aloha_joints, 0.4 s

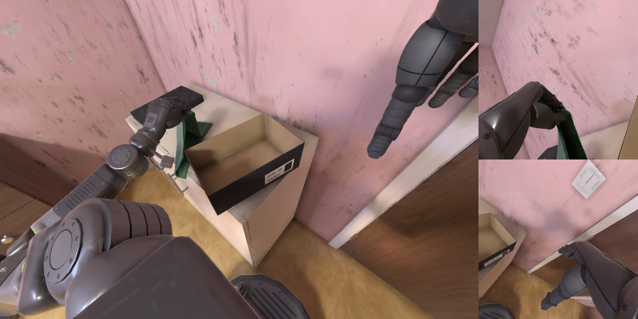R joints 141 10 -79 104 -83 100 -86, 364 52 344, 0 0 -100, 100 0 0, 96, tips 15 -12 123, 21 106 124, 4 106 125, -13 107 122, -28 104 102. L joints -54 33 63 136 139 11 -75, 334 525 191, 86 27 -44, -41 -13 -90, 0, tips 15 -37 126, 22 -51 126, 4 -49 126, -12 -47 122, -28 -49 109. Torso joints 184. Camera 129 60 483, 42 50 -76, 68 -72 -11
[-0.944, 0.578, 1.092, 2.381, 2.427, 0.197, -1.306, 0.00, 0.015, -0.037, 0.126, 0.022, -0.051, 0.126, 0.004, -0.049, 0.126, -0.012, -0.047, 0.122, -0.028, -0.049, 0.109, 2.456, 0.182, -1.377, 1.809, -1.444, 1.752, -1.496, 1.00, 0.015, -0.012, 0.123, 0.021, 0.106, 0.124, 0.004, 0.106, 0.125, -0.013, 0.107, 0.122, -0.028, 0.104, 0.102, 0.184]

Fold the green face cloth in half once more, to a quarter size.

[-0.943, 0.578, 1.092, 2.381, 2.427, 0.197, -1.307, 0.00, 0.016, -0.054, 0.120, 0.020, -0.042, 0.122, 0.004, -0.043, 0.123, -0.012, -0.047, 0.122, -0.028, -0.050, 0.109, 2.456, 0.182, -1.377, 1.809, -1.444, 1.752, -1.496, 1.00, 0.015, -0.012, 0.123, 0.021, 0.106, 0.124, 0.004, 0.106, 0.125, -0.013, 0.107, 0.122, -0.028, 0.104, 0.102, 0.184]
